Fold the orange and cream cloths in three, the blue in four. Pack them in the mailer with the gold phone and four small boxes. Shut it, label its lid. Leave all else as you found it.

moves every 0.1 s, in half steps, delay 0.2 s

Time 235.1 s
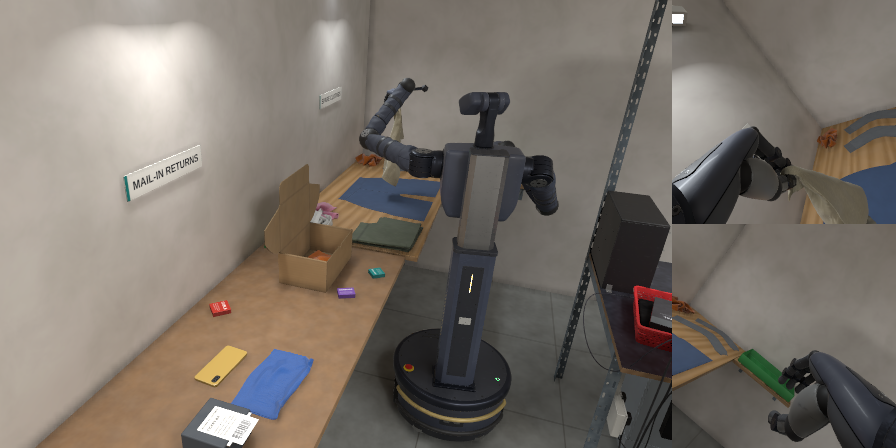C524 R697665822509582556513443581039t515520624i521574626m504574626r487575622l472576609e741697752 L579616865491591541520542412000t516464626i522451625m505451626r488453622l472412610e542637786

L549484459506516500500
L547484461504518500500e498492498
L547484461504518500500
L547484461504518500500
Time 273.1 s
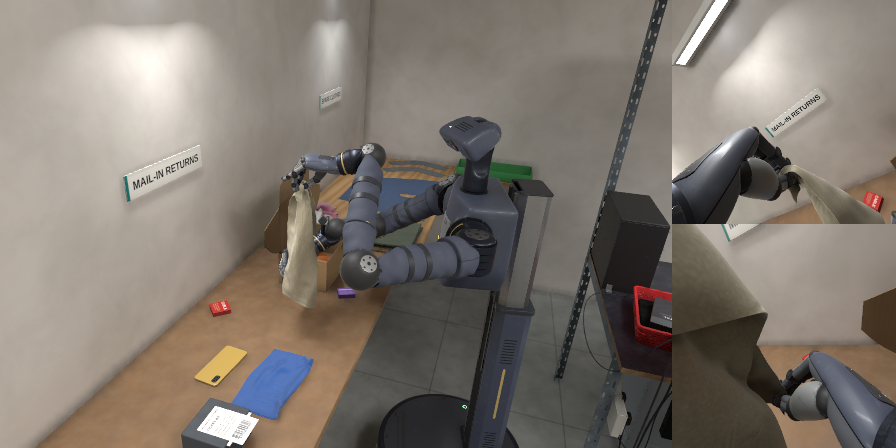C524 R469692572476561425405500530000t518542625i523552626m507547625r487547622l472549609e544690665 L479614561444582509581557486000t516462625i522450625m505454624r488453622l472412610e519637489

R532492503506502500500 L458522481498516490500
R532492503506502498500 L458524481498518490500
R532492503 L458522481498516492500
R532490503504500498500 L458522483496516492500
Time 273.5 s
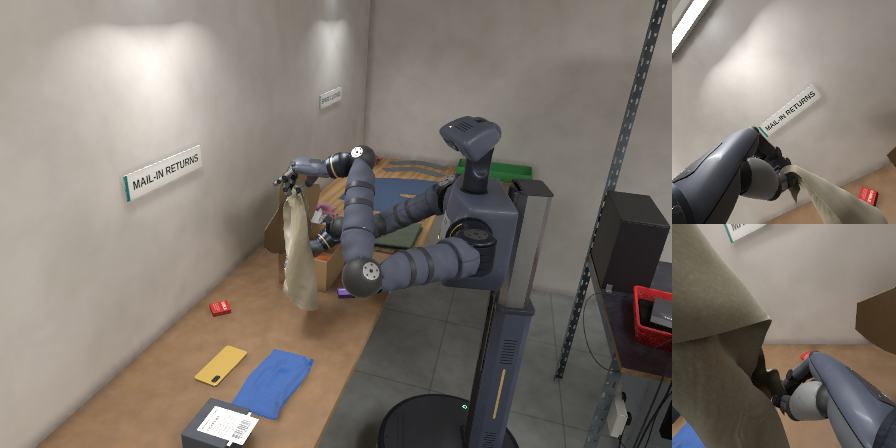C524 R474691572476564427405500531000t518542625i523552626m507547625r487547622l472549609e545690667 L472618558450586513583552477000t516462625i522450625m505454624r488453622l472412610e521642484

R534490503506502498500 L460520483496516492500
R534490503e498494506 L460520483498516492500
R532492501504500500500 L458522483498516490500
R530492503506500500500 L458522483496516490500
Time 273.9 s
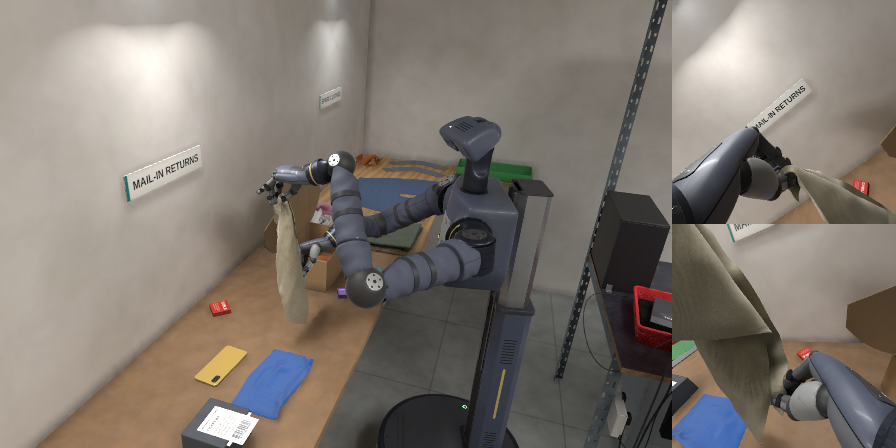C524 R482689573476567429405500532000t518542625i523552626m507547625r487547622l472549609e546690668 L463622554457589516582546466000t516462625i522450625m505454624r488453622l472412610e523646482

R532492503 L458522485496516492500
R534492503504502498500 L458522483496516492500
R534492503506502498500 L458522483498516492500
R530490501506500498500 L460522485498516492500
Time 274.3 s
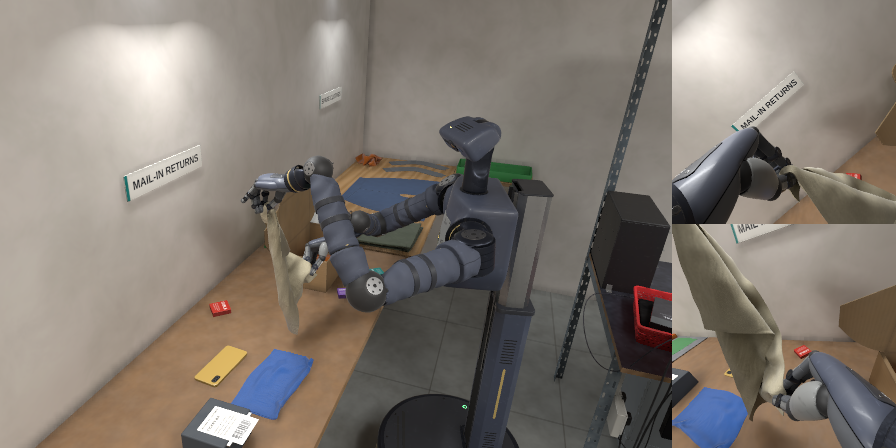C524 R489687574476569431405499532000t518542625i523552626m507547625r487547622l472549609e546690669 L454628550466592518580539455000t516462625i522450625m505454624r488453622l472412610e522647482

R524486494 L468530495496514494500
R520482484502500498500 L474538505496512496500
R518480480504500498500 L478542510496510496500
R518478480e478484476 L480542510496510496500
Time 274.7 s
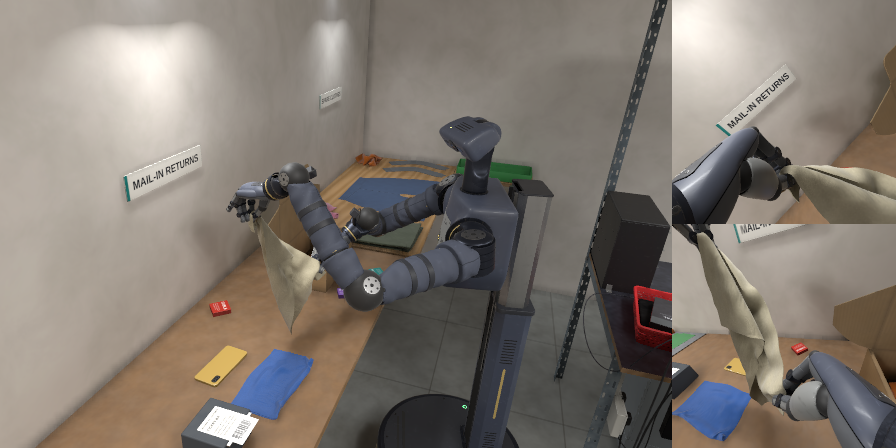C524 R494685573476571434406500533000t518542625i523552626m507547625r487547622l472549609e544689666 L446634548473594519577533445000t515462625i522450625m505454624r488453622l472412610e521649485

R516478480502500500500e480484478 L480542510496510496500
R516480480502500500500 L480542510496512496500
R516480480502500498500 L480542512496512496500
R518480482504500498500 L478544510496510496500
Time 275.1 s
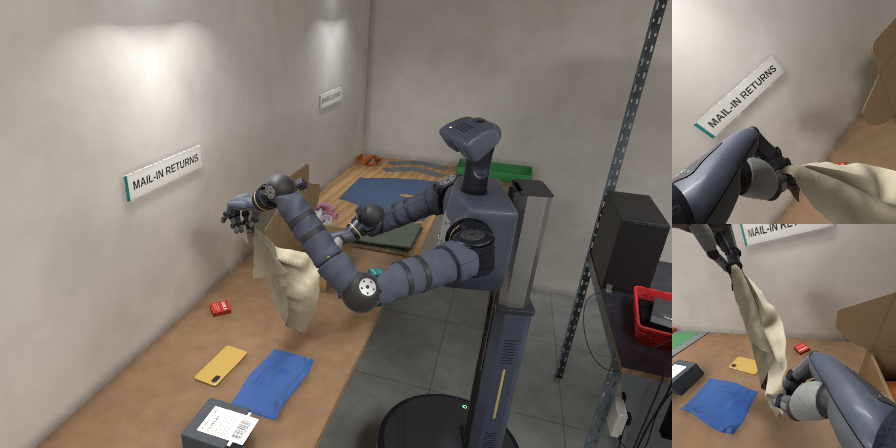C524 R498681570477573435406500533000t518542625i523552626m507547625r487547622l472549609e541687662 L442642550477596519573529439000t515462625i522450625m505454624r488453622l472412610e520651487

R516478482 L478542510496512496500
R516478480502500500500e478470480 L480542510496512496500
R516480480504500498500e472454487 L480540510496510496500
R518480480e472450489 L480540510496510496500
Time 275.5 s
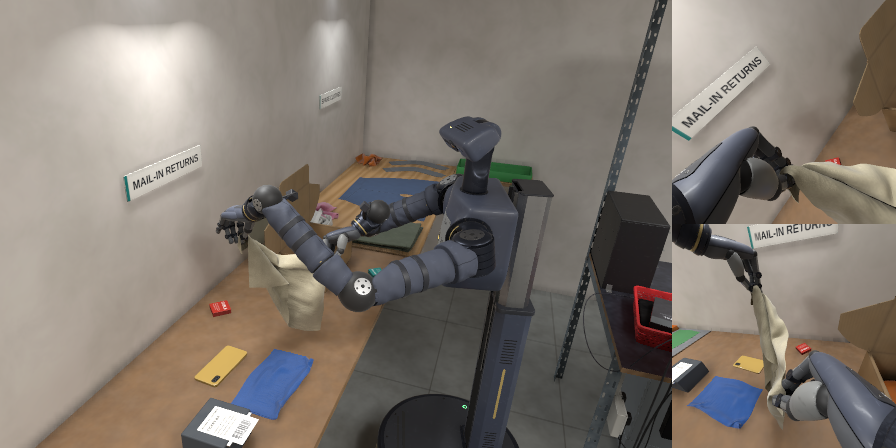C524 R502676565478574437406500533000t518542625i523552626m507547625r487547622l472549609e536682655 L437653553483597517568525431000t515462625i522450625m505454624r488453622l472412610e518654493

R518478482e476452488 L480542510496512496500
R516478482502500500500e476448488 L478542510496512496500
R516480480504498498500e478444486 L478542510496512498500
R516480482e482448484 L482538510496510498500
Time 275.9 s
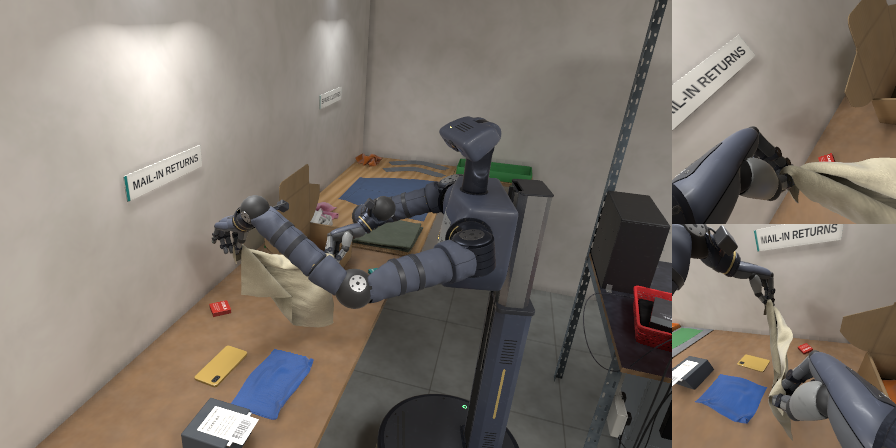C524 R505672561478575438406500533000t518542625i523552626m507547625r487547622l472549609e530671653 L433662555487598516562520424000t515462625i522450625m505454625r488453622l472412610e516655499

R510488490502500500500e490468490 L490524506496506498500
R504496496
L500498500
hold
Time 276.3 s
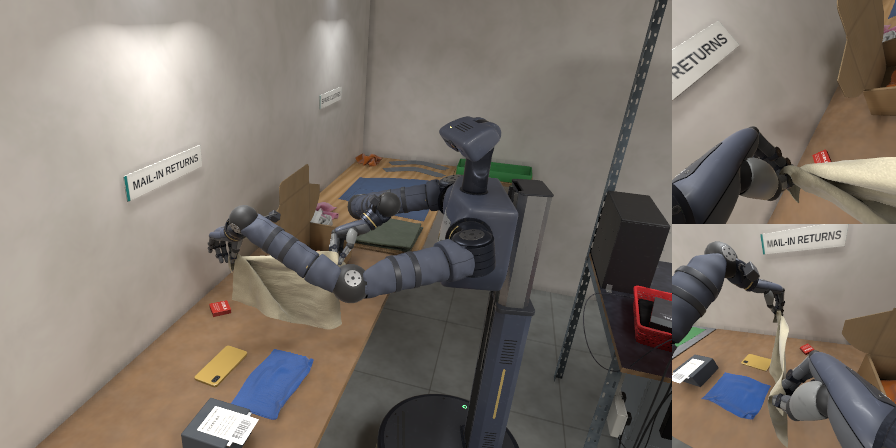C524 R507669557479577440406500533000t518542625i523552626m507547625r487547622l472549609e527664651 L430669556490599514558517420000t515462625i522450625m505453625r488453622l472412610e514654503

hold
hold
hold
hold
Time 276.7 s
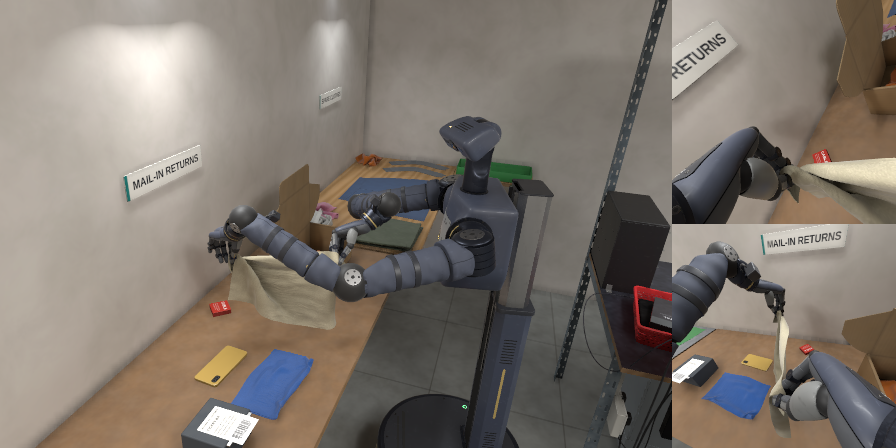C524 R508669557479577440406500533000t518542625i523552626m507547625r487547622l472549609e527664651 L430668556490599514558517420000t515462625i522450625m505453625r488453622l472412610e514654503

hold
hold
hold
hold
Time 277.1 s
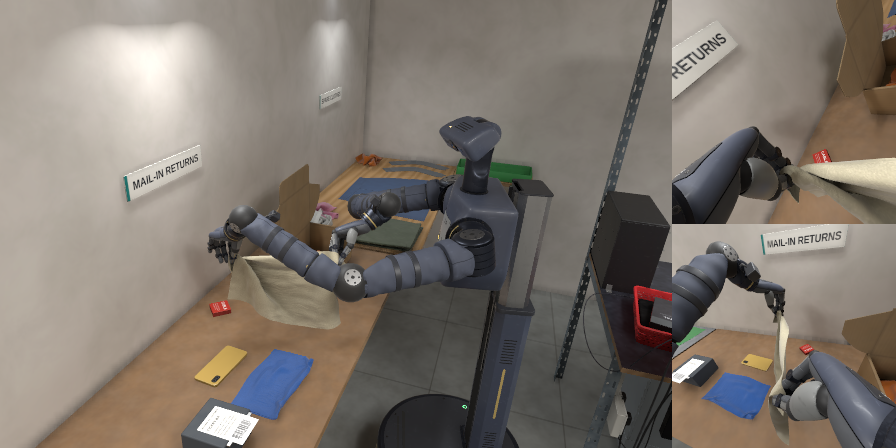C524 R508669557479577440406500533000t518542625i523552626m507547625r487547622l472549609e527664651 L430668556490599514558517420000t515462625i522450625m505453625r488453622l472412610e514654503

hold
hold
hold
hold
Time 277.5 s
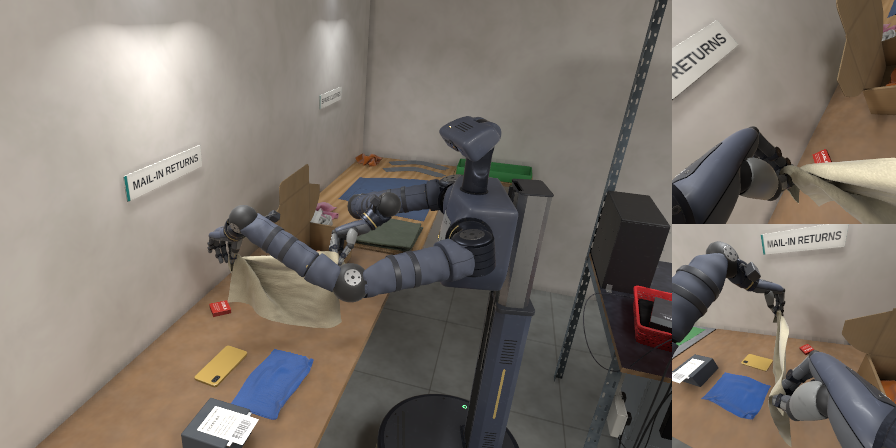C524 R508669557479577440406500533000t518542625i523552626m507547625r487547622l472549609e527664651 L430668556490599514558517420000t515462625i522450625m505453625r488453622l472412610e514654503

hold
hold
hold
hold
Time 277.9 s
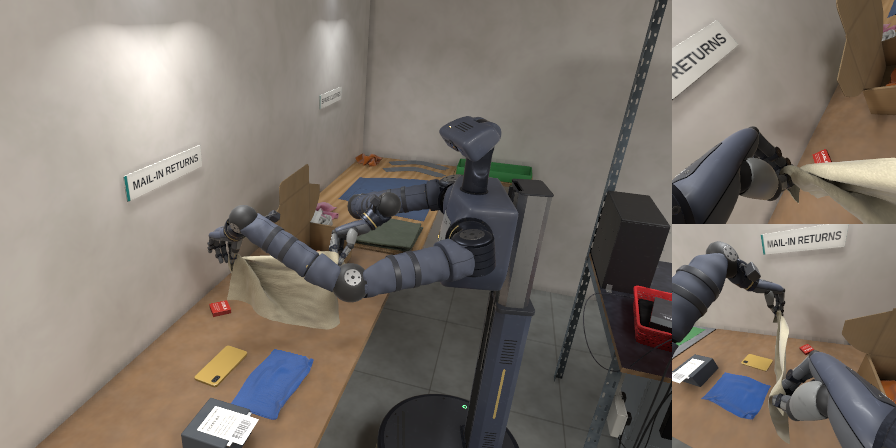C524 R508669557479577440406500533000t518542625i523552626m507547625r487547622l472549609e527664651 L430668556490599514558517420000t515462625i522450625m505453625r488453622l472412610e514654503

hold
hold
hold
hold
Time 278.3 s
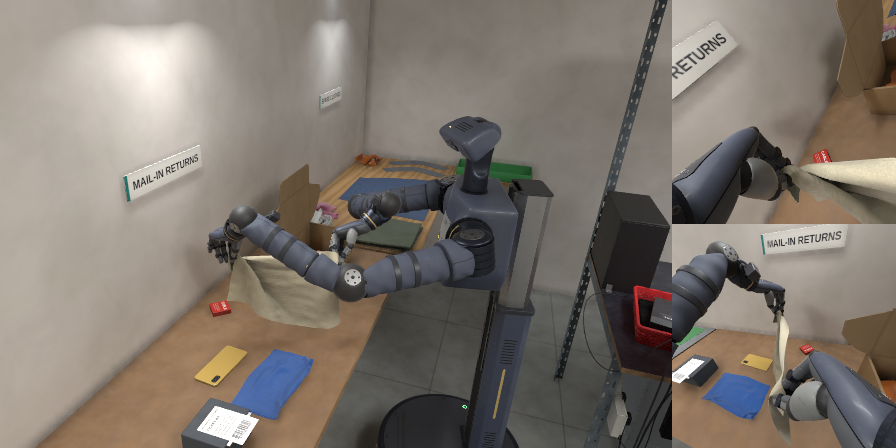C524 R508669557479577440406500533000t518542625i523552626m507547625r487547622l472549609e527664651 L430668556490599514558517420000t515462625i522450625m505453625r488453622l472412610e514654503

hold
hold
hold
hold
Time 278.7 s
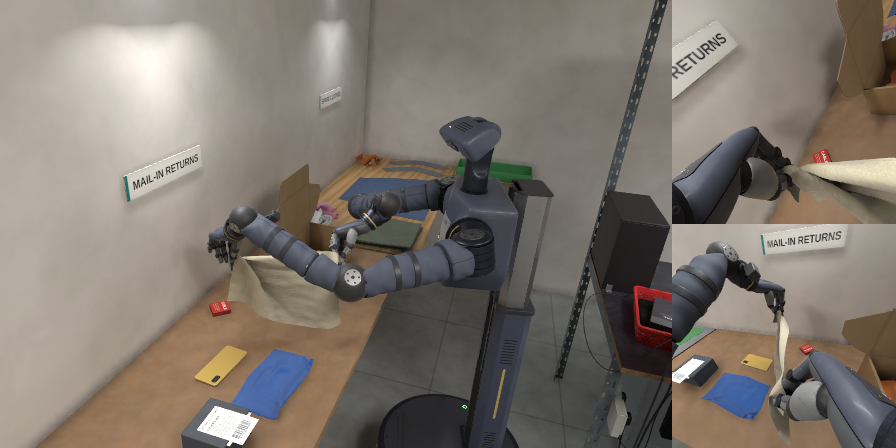C524 R508669557479577440406500533000t518542625i523552626m507547625r487547622l472549609e527664651 L430668556490599514558517420000t515462625i522450625m505453625r488453622l472412610e514654503

hold
hold
hold
hold
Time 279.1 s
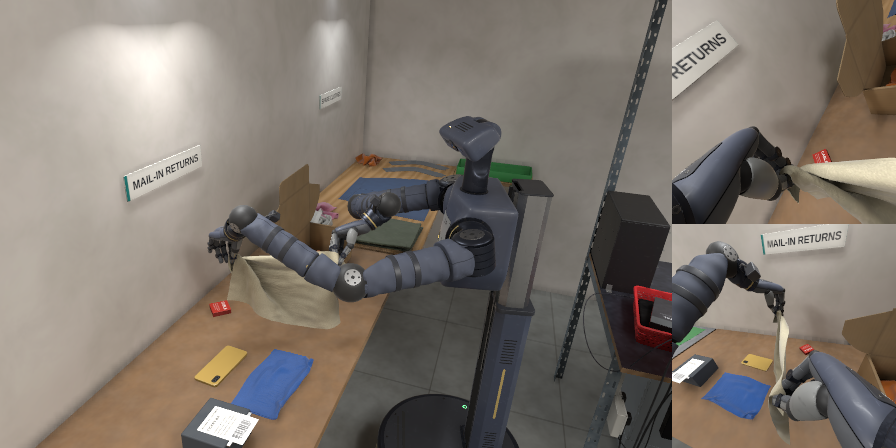C524 R508669557479577440406500533000t518542625i523552626m507547625r487547622l472549609e527664651 L430668556490599514558517420000t515462625i522450625m505453625r488453622l472412610e514654503

hold
hold
R498506490498500500500e496486502 L498512492
R494514478496500502500e494480498 L494522486
R491516474496500502500e496490490 L492528482
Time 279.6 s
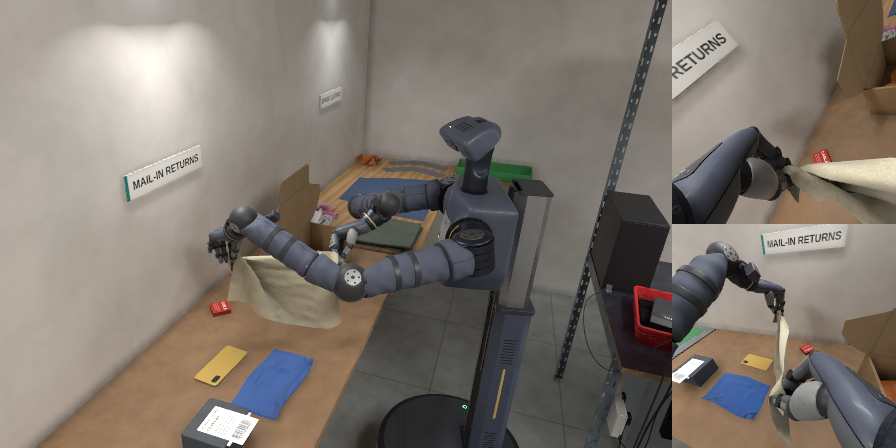C524 R508669557479577439406500533000t518542625i523552626m507547625r487547622l472549609e527663651 L430669556490599514558517420000t515462625i522450625m505453625r488453622l472412610e515655502

R493516474496500500500e500506484 L494528482502500500500
R493516474496500500500e500510484 L494528482
R493516474494500502500 L494526482
R493516474494500502500 L494528484
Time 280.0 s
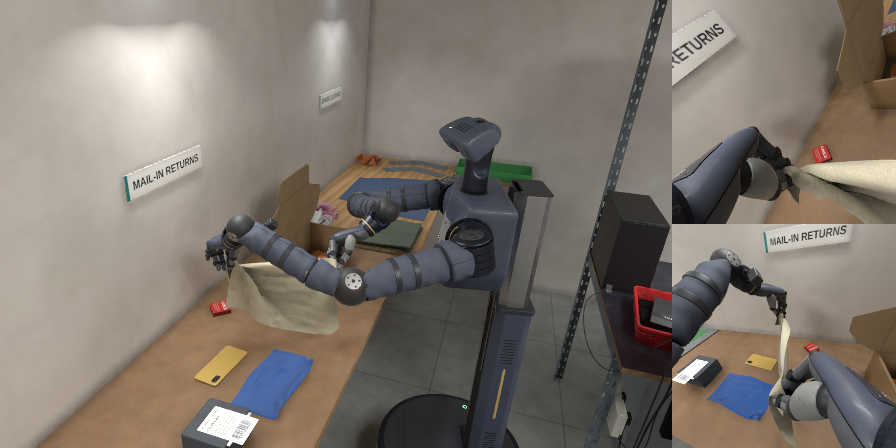C524 R506672552478575437406500533000t518542625i523552626m507547625r487547622l472549609e527663648 L428675552490598514558518420000t515462625i522450625m505453625r488453622l472412610e515657501

R492516476496500502500 L494528484
R491516474496500502500 L494528482
R494516478496500502500 L494526484
R500516492 L498524494
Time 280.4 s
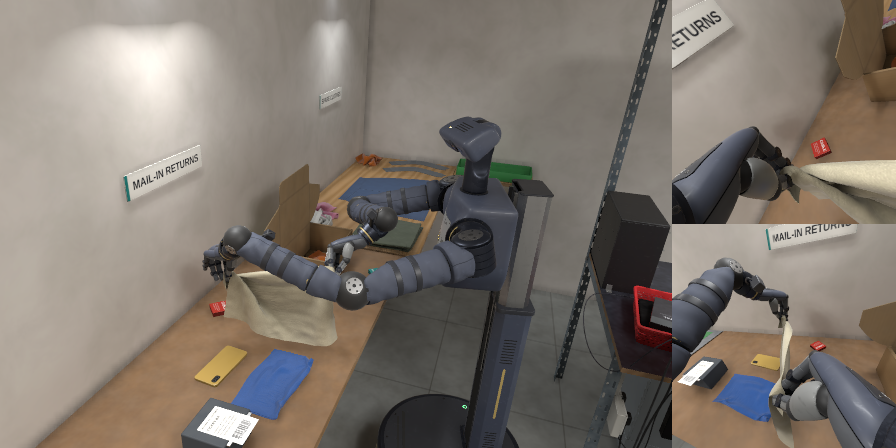C524 R504676546477572435406500533000t518542625i523552626m507547625r487547622l472549609e527666644 L427681549490598514558518420000t515462625i522450625m505453625r488453622l472412610e516660501

R504516508498500500500 L502524506
R506516516 L504522510
R506518516 L504522510
R506518514e504504518 L502522510
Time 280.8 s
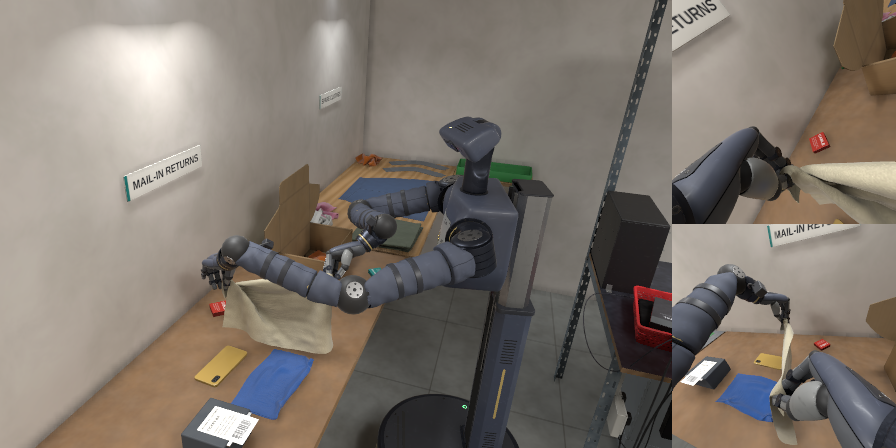C524 R504679545477571433406500533000t518542625i523552626m507547625r487547622l472549609e528669645 L426686548490598514558518420000t515462625i522450625m505453625r488453622l472412610e517663501

R506518514 L502522510
R504518520504500500500 L504520514
R506520524506500498500 L506520520
R506520524506500498500 L506518522
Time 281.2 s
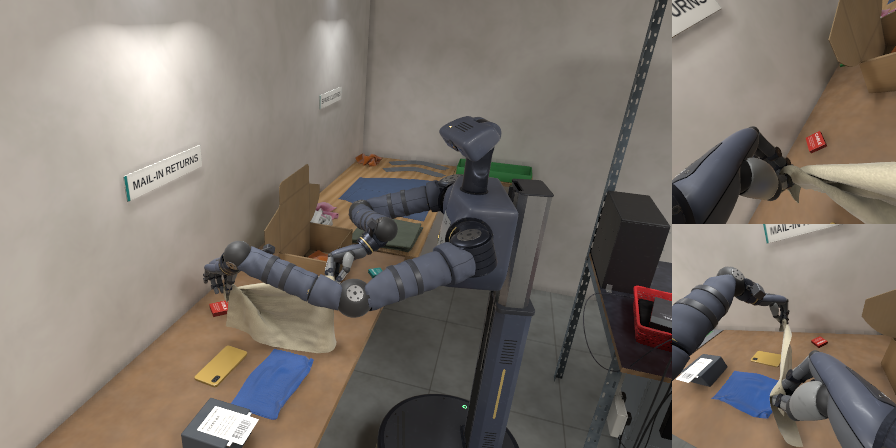C524 R505684548477571433406500533000t518542625i523552626m507547625r487547622l472549609e529670649 L427691550490598514558518420000t515462625i522450625m505453625r488453622l472412610e517665501

R506520524508500498500 L506518522
R506520522508500496500 L506518522
R506520522508500496500 L506520522
R506522524508500498500 L504520522
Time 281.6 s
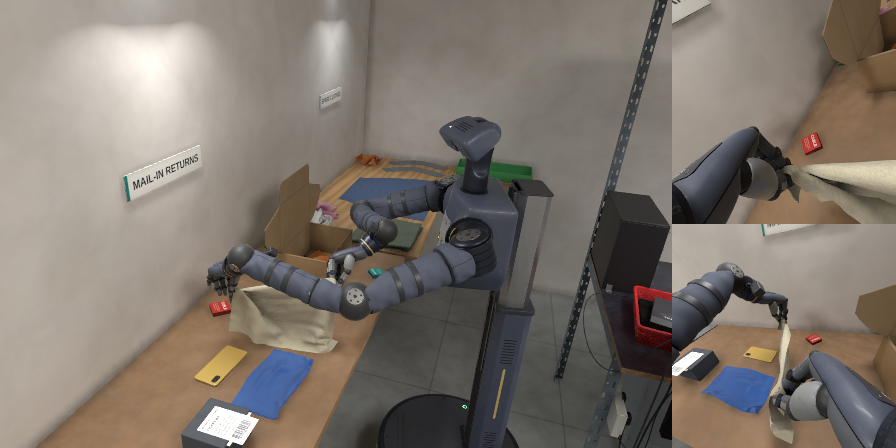C524 R506688553478575437406500533000t518542625i523552626m507547625r487547622l472549609e530671653 L428695555490598514558518420000t515462625i522450625m505453625r488453622l472412610e518668502

R506522524508500498500e502498518 L506518522e500506504
R506520524508500498500 L506518522e500506502
R506518522508500498500 L506518522
R506520522508500498500 L506520522
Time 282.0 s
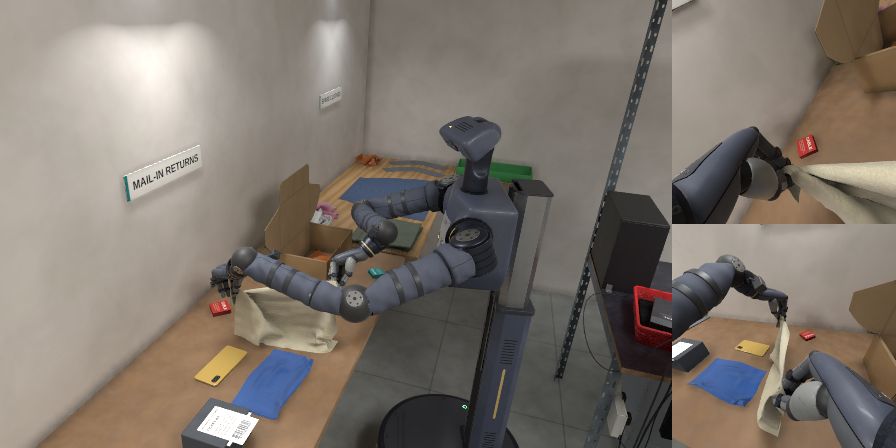C524 R508693559480579442406500533000t518542625i523552626m507547625r487547622l472549609e531671657 L429699560490598514558518420000t515462625i522450625m505453625r488453622l472412610e518670503

R506522524508500498500 L504518522
R506522524508502496500 L504518522
R506522524508502496500 L506518522
R506522522510502496500 L506518522
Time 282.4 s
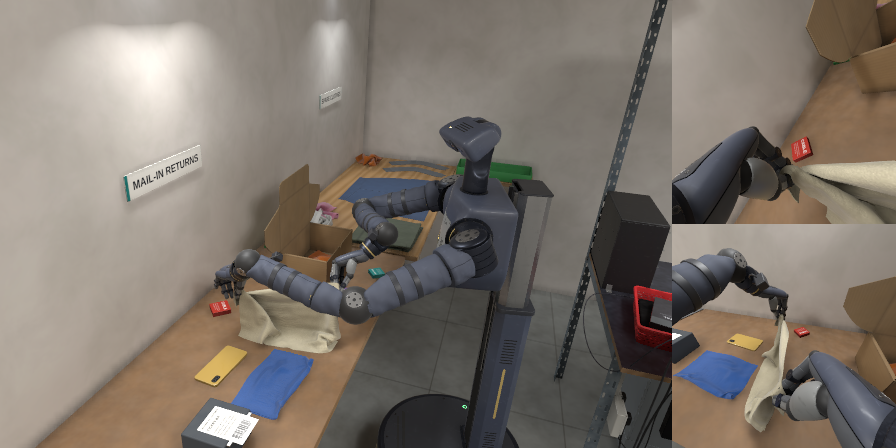C524 R509698564481582446406500533000t518542625i523552626m507546625r487547622l472549609e532672660 L430704564490598514558518420000t515462625i522450625m505453625r488453622l472412610e518672505

R506522522510502496500 L506518522500498500500
R506522522510502498500e502496510 L506518524
R506522524510502498500 L504518524
R506520524510504496500 L504518522500498500500
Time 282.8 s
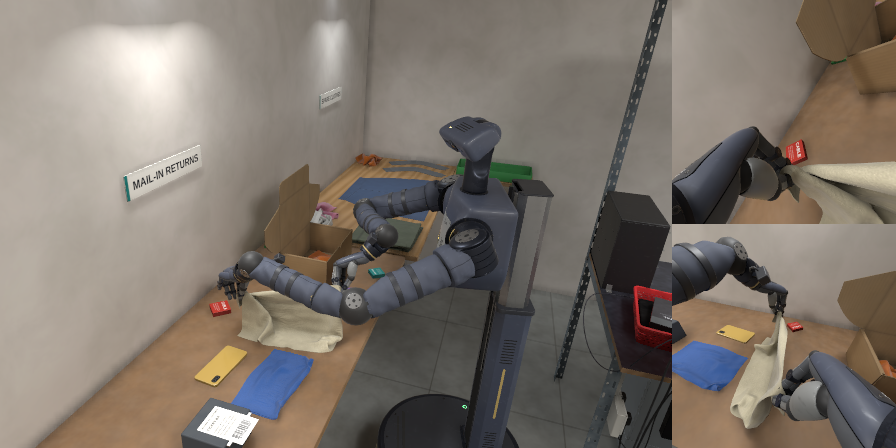C524 R510702568483586452406501534000t518542625i523552626m507546625r487547622l472549609e533673662 L431707568490598514558518421000t515462625i522450625m505453625r488453622l472412610e519674507

R506522522510502496500 L506520522
R506522522510502496500 L506520524
R506522522510502496500 L504518522500498500500
R506522522508502498500 L504518522
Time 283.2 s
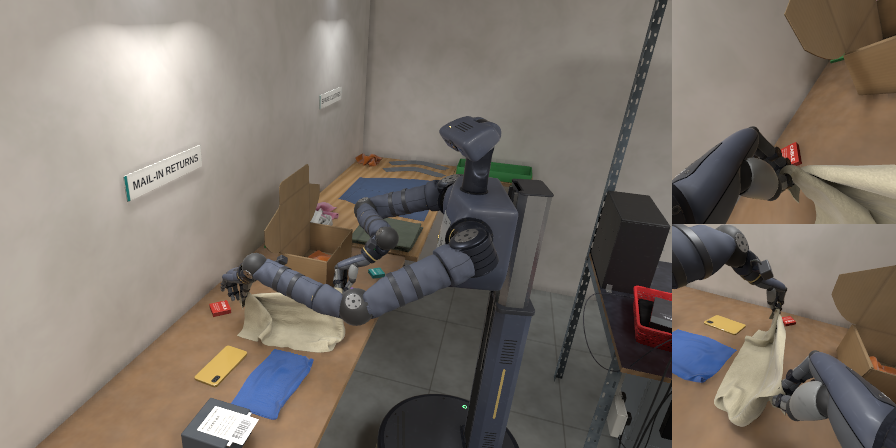C524 R512707573484589458407500536000t518542625i523552626m507546625r487547622l472549609e534673664 L433711573490598514559517421000t515462625i522450625m505453625r488453622l472412610e519676509

R506522522508502498500 L506518524500498500500
R506520524510502496500 L506520524
R507522526512502496500m498492496e502496508 L509520526500498500500
R507522526512502496500e502496510 L509520526500496500500
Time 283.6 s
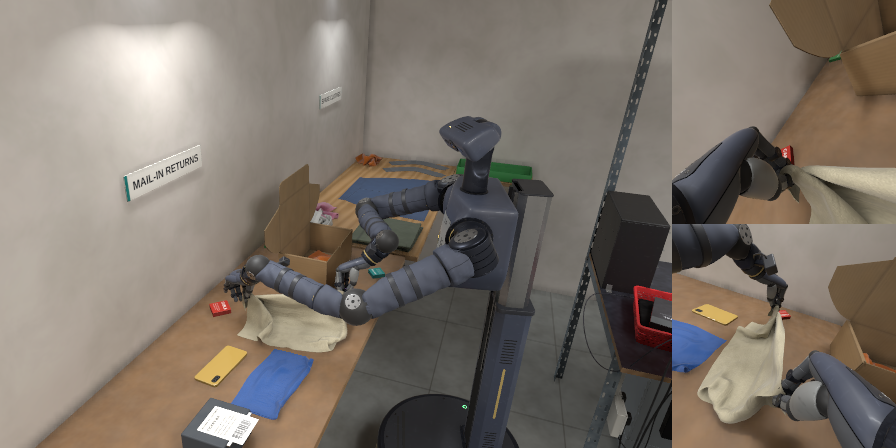C524 R513712579486593465407500538000t518542625i523552626m507546625r487547622l472549609e536674666 L434716579490598514560517422000t515462625i522450625m505453625r488453622l472412610e520679513

R507522526510502496500e504500510 L509520526
R507522526510502496500e504502510 L509520526500498500500
R506522524510502496500e504502508 L509520526500496500500
R506522524510502496500e504502508 L509520528
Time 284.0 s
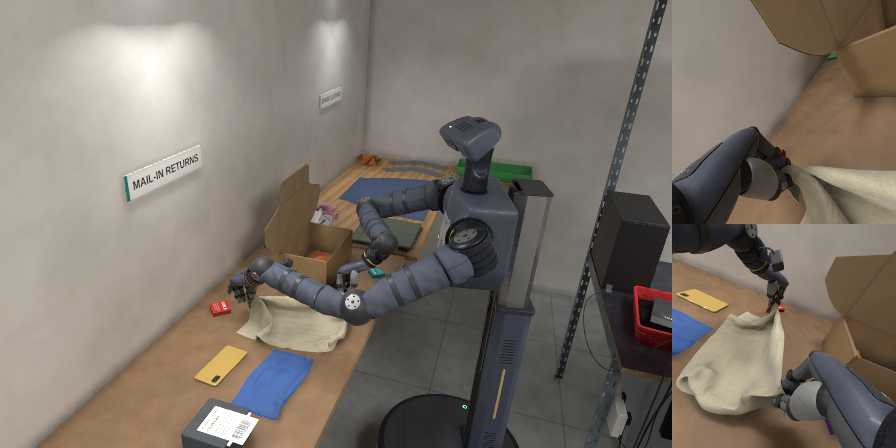C524 R515718585488596473408500539000t518541625i523552626m507546625r487547622l472549609e537674669 L436721585489598514562517423000t515462625i522450625m505453625r488453622l472412610e520681516

R507522526510502494500 L509520528500498500500
R507522526512502494500 L509520526500498500500
R506520524510502496500 L506518524
R504514514506502498500 L504512516500498500500
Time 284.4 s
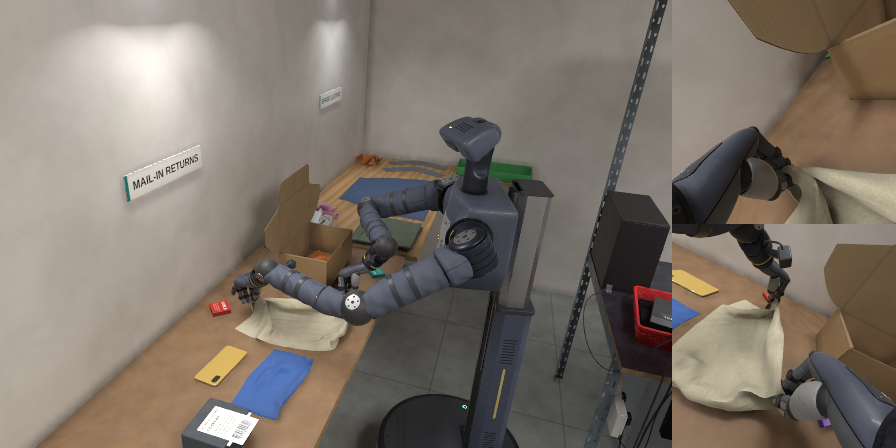C524 R516722591492598480409501540000t518541625i523552626m507546625r487547622l472549609e538675671 L437725591489598514563517425000t515462625i522450625m505454625r488453622l472412610e521683519

hold
hold
hold
hold
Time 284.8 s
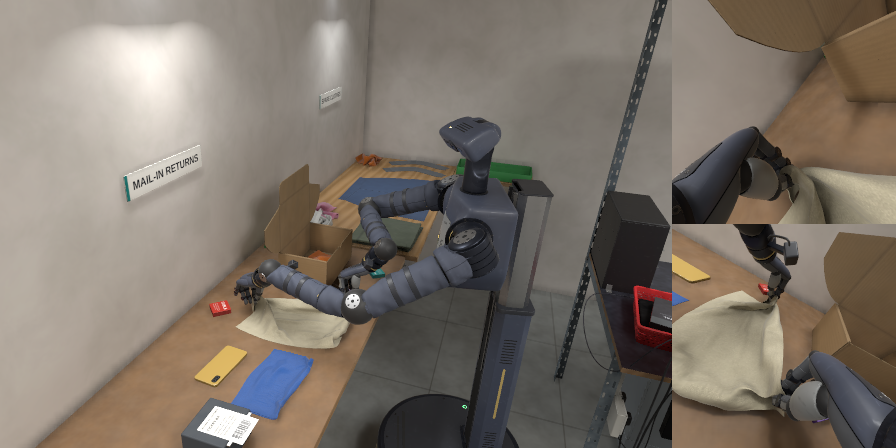C524 R517725594493598484409500541000t518541625i523552626m507546625r487547622l472549609e538675671 L438727593489598513564517425000t515462625i522450625m505454625r488453622l472412610e521684521

hold
hold
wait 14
R502506502504494498500 L500504502
R502512504510490498500 L500510504
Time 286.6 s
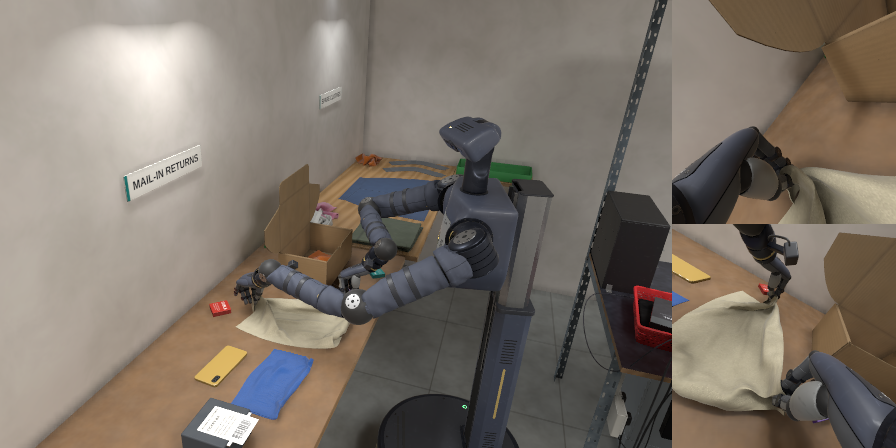C524 R517725594493598484409500541000t518541625i523552626m507546625r487547622l472549609e538675671 L438727593489598513564517425000t515462625i522450625m505454625r488453622l472412610e521684521

R500514504512488496500 L500512506
R500512504510488496500 L502510506
L502506502
R502502500502498500500
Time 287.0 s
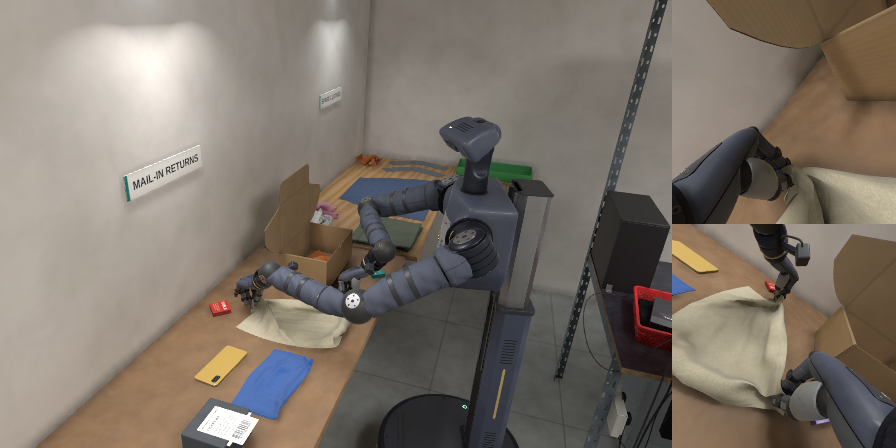C524 R517728595497600491406500534000t518541625i523552626m507546625r487547622l472549609e538674671 L438729594489598514564517425000t515462625i522450625m505454625r488453622l472412610e521684522

L500500500
R500500500
hold
hold
hold
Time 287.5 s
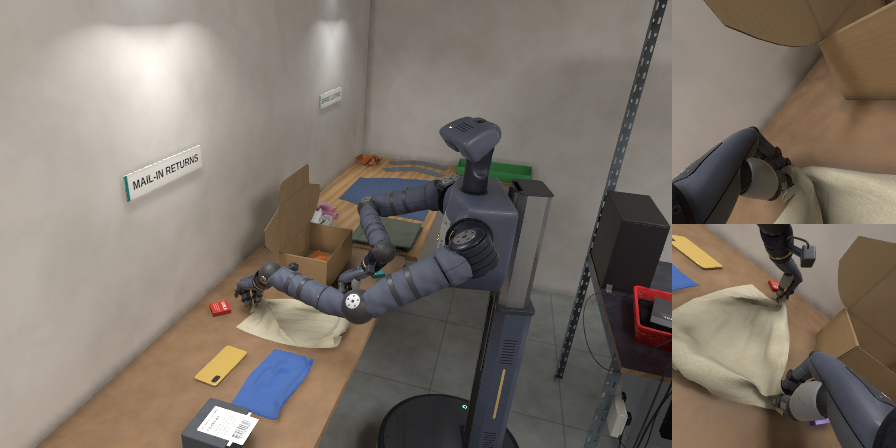C524 R517728595497600492406500533000t518541625i523552626m507546625r487547622l472549609e538674671 L438730594489598513564517425000t515462625i522450625m505454625r488453622l472412610e522684522

Ri497481492 Lt504467484i497519491
Rt500520491i498492497m497501499r500507501l498507501 Lt502479491i498509496m499498499r499493501l500501500
Rt498495499i499508500m498515502r498520502l498516502 Lt501503498i499489501m499483502r498484502l501509501
Rt498479499i501523499m499529502r500526500l500527500 Lt500520500i500475500m499473502r498473501l501509500
Rt497474500i499522499m499526501r500519500 Lt501525500i500476500m500476501l501505499
Ri499516499m499514499r502508498 Lt500521501i500485499m500488499r500489499l500500498
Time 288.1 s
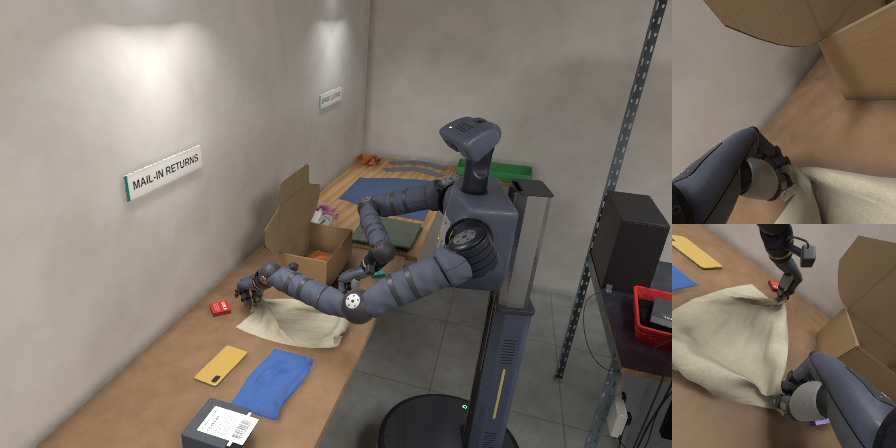C524 R517728595497600492406500533000t517541624i521555627m505552625r486559623l470559611e538674671 L438730594489598513564517425000t515461623i521446626m504445625r486443623l472419611e522684522

Rt499490500i499508499m499508499r501507499l501507499 Lt500508500i500493499m500493499r501496499
Ri500503500 Lr502496499l500499499
Rl501502500
hold
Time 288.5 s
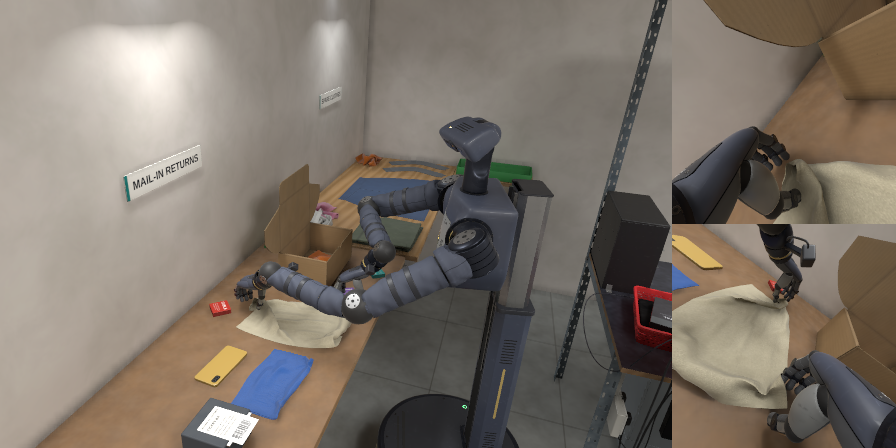C524 R517728595497600492406500533044t515516624i520576625m504574625r488575622l472578609e538674671 L438730594489598513564517425044t515484624i521425625m504425625r486427622l472421610e522684522

Rt500501500
hold
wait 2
R498484500500498500500 L500486498
R496468498500496500500e492476502 L502472494
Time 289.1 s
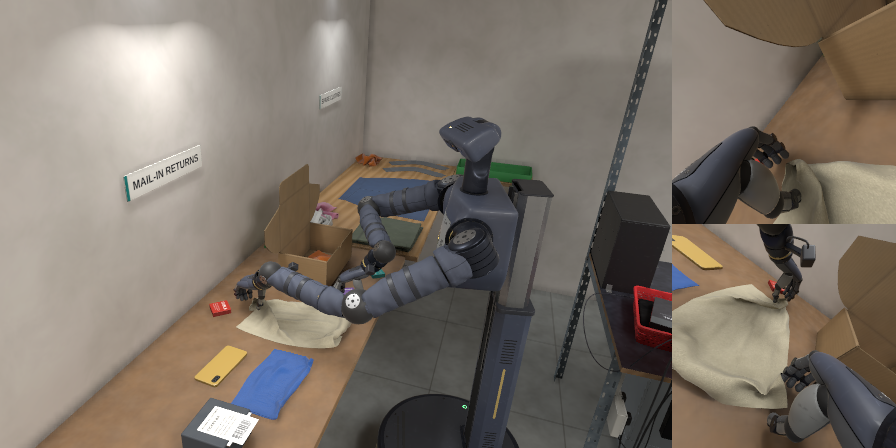C524 R517728595497600492406500533045t515517624i521577626m504577625r488578622l473579609e538674671 L438730594489598513564517425045t515483625i521423625m504423625r488423622l472420609e522684522

R496460498500494500500 L502464492
R496460498500494500500 L502464494
R494460498500494500500 L502464494
R494462500500494500500 L502464494
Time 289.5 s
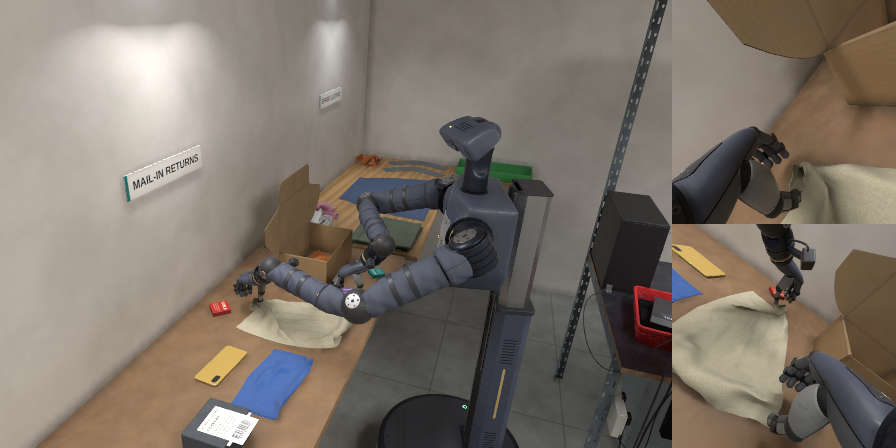C524 R517720594497600492404500529045t515517624i521577626m504577625r488578622l473579609e536669672 L438723593489598513564517425045t515483625i521423625m504423625r488423622l472420609e521682519

R494462500500494500500 L502466494
R492464498500494500500 L502468492500498500500
R474470499502492500500 L500476476498490498500
R452480501504488500500e496468508 L497482460498482496500e497490468
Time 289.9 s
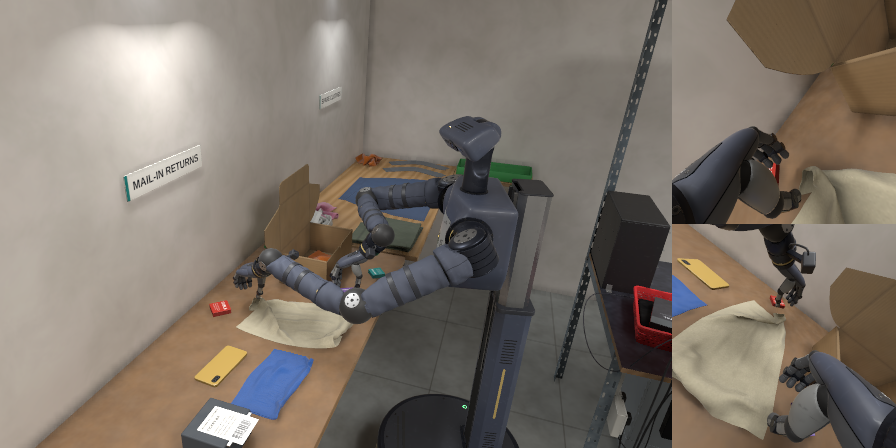C524 R515712594498600491403500525045t515517624i521577626m504577625r488578622l473579609e535665673 L439716592489598513565517426045t515483625i521423625m504423625r488423622l472420609e520680517

R442484501504484500500 L497486452496478494500
R442484501504484500500 L495486450496476494500
R442484501504484502500 L495486452496476494500
R442484503504484502500 L497486452496478494500
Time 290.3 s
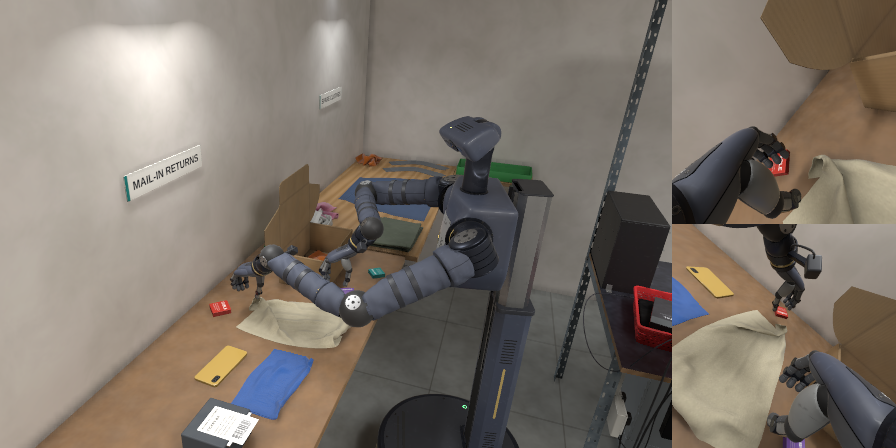C524 R505708594499600494401500516045t515517624i521577626m504577625r488578622l473579609e535660674 L438713583490599510574514435045t515483625i521423625m504423625r488423622l472420609e520679511

R442484503504486502500 L497486452496478494500
R442484501502486500500e496476500 L497486450496478494500
R442484499502484500500 L497486452496478494500
R444484501504484502500 L497486452496476494500
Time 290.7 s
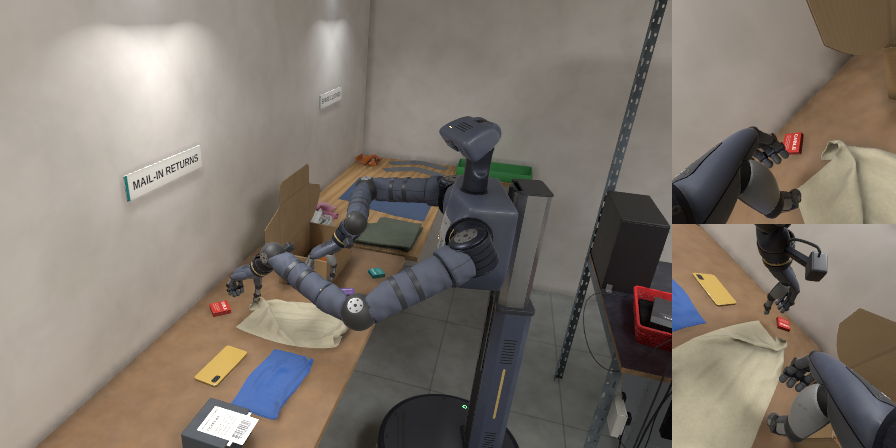C524 R493705595499600497400499505045t515517624i521577626m504577625r488578622l473579609e534656675 L437710572493600506585509448045t515483625i521423625m504423625r488423622l472420609e521678506

R444484503504486502500 L495488452496476494500
R446484503504486502500 L495488454496480494500
R466492501 L497492472496488496500
L500496490
